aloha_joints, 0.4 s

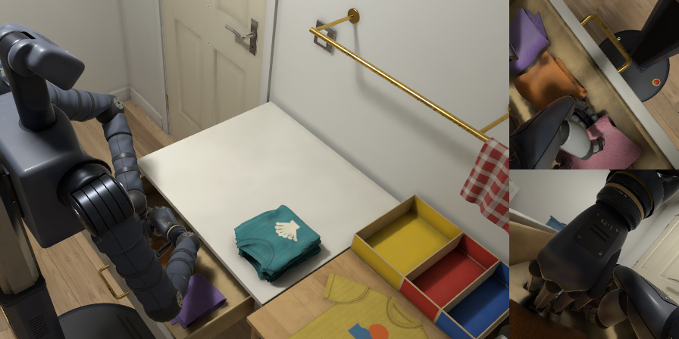R joints 10 19 -53 78 109 -43 -103, 324 80 723, 0 60 -80, -1 80 60, 26, tips 15 28 124, 21 69 125, 4 68 125, -13 67 121, -28 69 110. L joints 57 14 -121 105 47 -74 20, 236 79 721, 0 69 -72, 0 72 69, 28, tips 15 -25 124, 20 -68 125, 4 -68 125, -12 -69 122, -28 -71 109. Torso joints 751. Base. Camera -204 -979 2095, 49 53 -69, 77 -63 6
[0.986, 0.244, -2.108, 1.841, 0.820, -1.296, 0.343, 0.29, 0.015, -0.025, 0.124, 0.020, -0.068, 0.125, 0.004, -0.068, 0.125, -0.012, -0.069, 0.122, -0.028, -0.071, 0.109, 0.167, 0.332, -0.921, 1.357, 1.902, -0.744, -1.806, 0.28, 0.015, 0.028, 0.124, 0.021, 0.069, 0.125, 0.004, 0.068, 0.125, -0.013, 0.067, 0.121, -0.028, 0.069, 0.110, 0.751, 0.000, 0.000, 0.000]

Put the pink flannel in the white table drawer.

[0.983, 0.223, -2.087, 1.833, 0.829, -1.292, 0.341, 0.29, 0.015, -0.025, 0.124, 0.020, -0.069, 0.125, 0.004, -0.068, 0.125, -0.012, -0.069, 0.122, -0.027, -0.071, 0.109, 0.170, 0.378, -0.927, 1.404, 1.880, -0.740, -1.760, 0.14, 0.015, 0.037, 0.122, 0.021, 0.066, 0.125, 0.004, 0.066, 0.125, -0.013, 0.064, 0.121, -0.028, 0.066, 0.110, 0.751, 0.000, 0.000, 0.000]
